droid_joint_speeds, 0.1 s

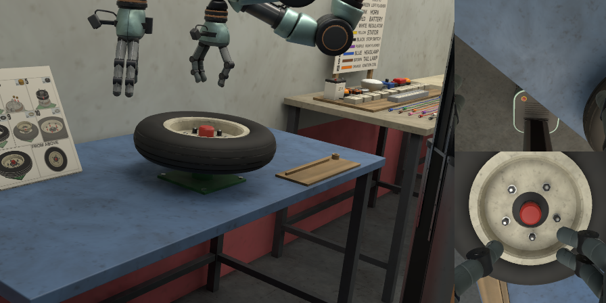R joints 12 6 101 6 -113 41, 471 -270 280, 0 -1 -100, 77 -64 0, 52, tips 0 -35 145, 12 34 146, -12 34 146. L joints 49 -15 46 -10 -96 101, 638 90 314, 0 0 -100, 0 -100 0, 126, tips 0 75 145, 12 -74 147, -12 -74 147. Torso joints 939. Base. Camera 479 1304 528, -4 -96 -27, -100 2 9

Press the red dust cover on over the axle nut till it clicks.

done
